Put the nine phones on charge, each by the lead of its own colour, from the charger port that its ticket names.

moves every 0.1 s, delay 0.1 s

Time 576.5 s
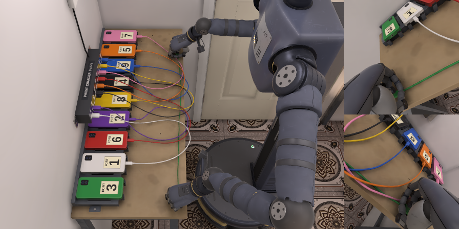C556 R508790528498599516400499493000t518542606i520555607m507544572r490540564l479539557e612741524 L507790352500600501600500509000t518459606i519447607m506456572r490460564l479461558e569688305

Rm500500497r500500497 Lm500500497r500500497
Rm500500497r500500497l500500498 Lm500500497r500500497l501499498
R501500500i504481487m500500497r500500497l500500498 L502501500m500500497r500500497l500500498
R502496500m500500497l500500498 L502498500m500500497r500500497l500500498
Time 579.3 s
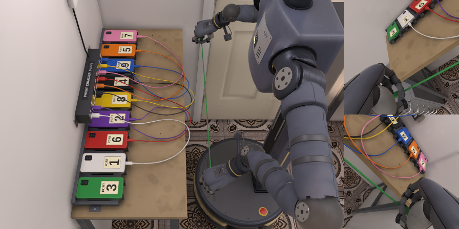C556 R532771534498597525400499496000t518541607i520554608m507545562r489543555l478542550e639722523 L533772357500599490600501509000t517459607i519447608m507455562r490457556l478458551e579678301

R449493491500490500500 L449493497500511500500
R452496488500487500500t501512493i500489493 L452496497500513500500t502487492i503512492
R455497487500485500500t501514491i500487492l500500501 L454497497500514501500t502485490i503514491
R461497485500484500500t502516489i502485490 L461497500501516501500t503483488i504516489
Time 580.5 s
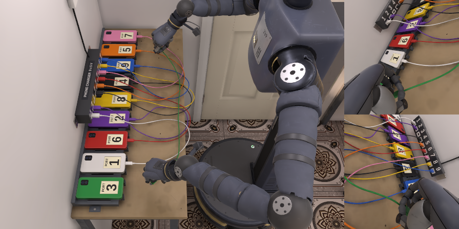C556 R488765512484597518427500432000t517541607i519554608m507545562r489543555l478542551e586731550 L488765362494599492582501442000t518459607i519447608m507454562r490457555l478458550e565680304

R482489469499482501500t502512493i502489493m500500499 L482490514501519500500
R481490467500483501500t502513492i502488492 L481491514500518500500l501500501
R480492465500484500500t502515490i502486490 L481494515500517500500m500500501r500500501
R478494461499486500500t501511493i501490493 L480501515500516500500
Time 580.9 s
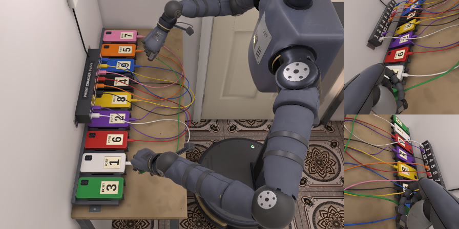C556 R480760497479597513448500415000t518541607i520554608m507545562r489543555l478542551e571731549 L480761368492600495563501422000t517459607i519447608m507455562r490457555l478458550e556680306

R477496457499488500500t502513492i502488492m500500501 L478505516500514501500
R476498455500490501500t502515490i502486490e463508468 L478509516500513500500i503511493
R476499454500490501500t503517488i503484489 L478511516500513500500i502510493
R476499453500490501500t503515490i503486491 L477510515500513501500i503511493
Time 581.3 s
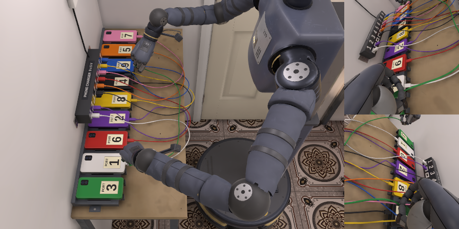C556 R469759478477597509464500407000t517541607i519554608m507545562r489543555l478542551e553733538 L470764375491600497545501411000t517459607i519447608m507455563r490457556l478458551e545684312

R475498453500490501500t503517488i504484489 L477510515500513501500t502486491i503513491
R476499454499491501500t503519486i504483487 L478511516500512500500t502484489i503515490
R476499454499491501500t504521485i505481486 L477511516500512500500t503482487i504517488
R476499455500490501500t504521484i505480485 L478510515500513501500t503483488i504516489
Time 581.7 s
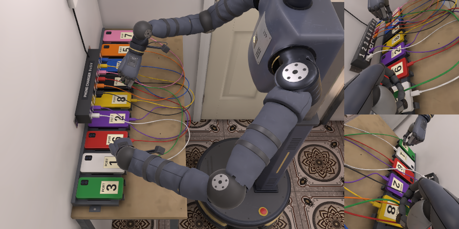C556 R458759457475597505478499402000t517541607i519554608m507545562r489543555l478542551e537732523 L460768382490600499527502404000t518459607i519447608m507455563r490457556l478458551e534691321

R476499458500491501500 L478510514500512501500t502486491i503513491r500500499e476510528
R476501468500492501500 L479509511500510500500t502484489i503515490
R477502478500493501500 L481507507499508500500t502488492i503511493m500500499l500500499
R478503489499495501500 L484505504499507501500t501489493
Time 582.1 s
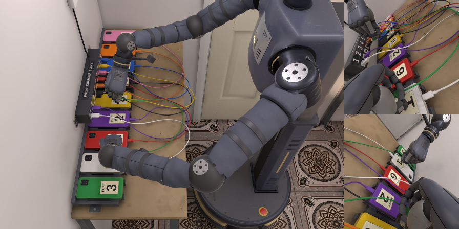C556 R447759441474597502491500400000t517542607i519554608m507545562r489543555l478542551e525726508 L451773388490599501510502401000t518459607i519447608m507455563r490457556l478458551e523696334

R480504497499497501500 L487504502500505501500i502510493
R485504501500498501500 L491502500500503500500m500500501l500500501
R490502500500498501500t503518487i504483488 L495502500500502500500
Rt503514491i503487491m500501499r500501499l500500499 Lt501489493
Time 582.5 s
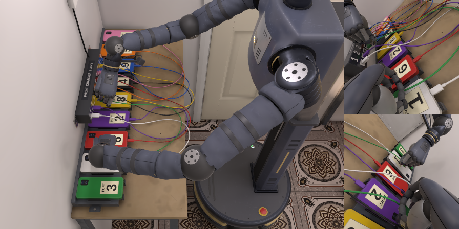C556 R439761439473596501496500400000t517542607i519554608m507545562r489543555l478542551e519721501 L445774389490599502503502400000t518459607i520447608m507455562r490457555l478458550e518699342

Rt502511494i502490494 L500500500
Rt502511493 L500499500
Rl501500501
Rm500499501r500500501
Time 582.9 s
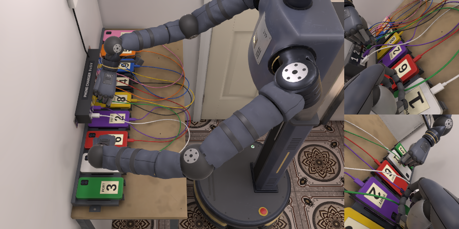C556 R439761439473596500497499400000t518541607i520554609m507546562r490544555l478542550e518720501 L445775389490599502503502400000t518459607i520447608m507455563r490457555l478458551e518699343

hold
hold
hold
R499499500500501500500
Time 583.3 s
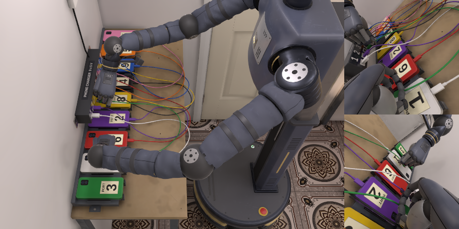C556 R439761439473596500497499400000t518541607i520554609m507545562r490544556l478542551e518720501 L445775389489599502503502400000t518459607i520447608m507455563r490457555l478458551e518699343

R497499501501502500500
R496499500501502500500
R497500500501502499500
R498500500
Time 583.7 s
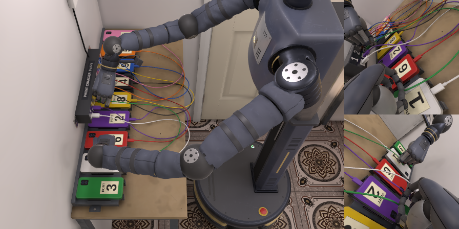C556 R437761439473596502494500400000t518541607i520554609m507545563r490544556l478542551e517719500 L445775389489599502503502400000t518459607i520447608m507455563r490457555l478458551e518699343

hold
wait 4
R500499500
hold
hold
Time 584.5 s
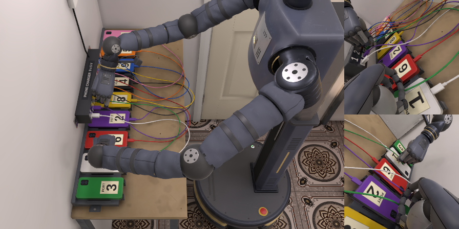C556 R437761439473596503494501400000t518541607i520554609m507545563r490544556l478542551e517719500 L445775389489599502503502400000t518459607i520447608m507455563r490457555l478458551e518699343

R499499500
R498499500
R497500500
R495500500
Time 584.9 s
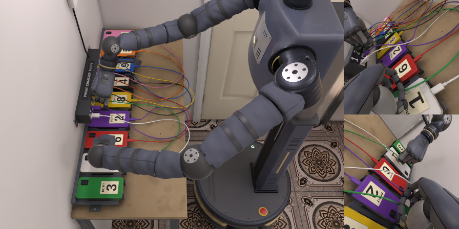C556 R436760439473596503494501400000t518541607i520554609m507545563r490544556l478542551e517718499 L445775389489599502503502400000t518459607i520447608m507455563r490457555l478458551e518699343

R495500500
R496500501t501513492i501488492
Rt502515490i502486490
Rt502517488i502484488
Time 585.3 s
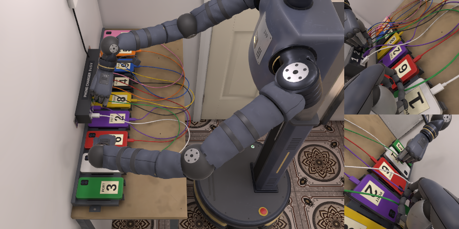C556 R436760439473596502494501400000t518541607i520554609m507545563r490544556l478542551e516717498 L445774389489599502503502400000t518459607i520447608m507455563r490457555l478458551e518699343

Rt503519486i503482487
Rt504521485i504481486
R497500501500500501500t504521484i504480485
R496500501500498503500
R496501502500496504500
R494501502500496505500
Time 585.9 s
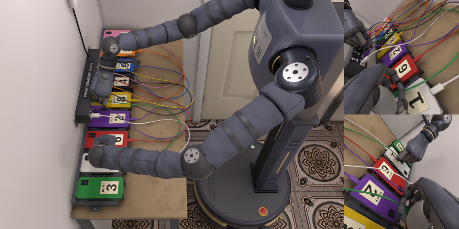C556 R435760439471596502495501400000t517541607i519553608m507545563r490544556l478542551e516718499 L445774389489599502503502400000t518459607i520447608m507455563r490457555l478458551e518699343

R492500502500497504500
R491500502
R490500501499500501500
R489500502
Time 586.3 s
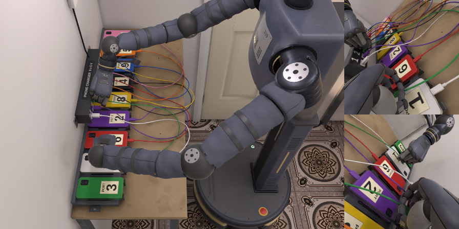C556 R434760439467594501500501400000t518541607i519553608m507545563r490544556l478542551e516718499 L445774389489599502503502400000t518459607i520447608m507455563r490457555l478458551e518699343

R488500502500500501500
R488501502
hold
hold
R491501502t503519487i504482487m500500501r500499501 Lt500492495i500508495
